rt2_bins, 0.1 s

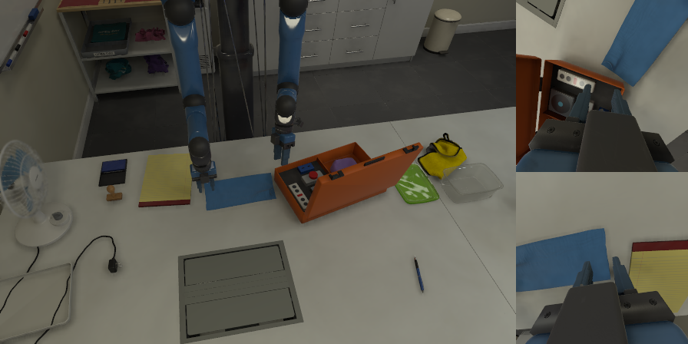R 501 -205 84, 0 0 -100, 4 -100 0, 39. L 484 100 175, 26 -9 -96, -91 -36 -21, 40. Base. Camera 1445 -150 1182, -67 11 -74, 17 99 0

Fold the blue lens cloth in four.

0 127 128 122 131 128 128 150 128 128 128 128 128 128 146 128 128 128
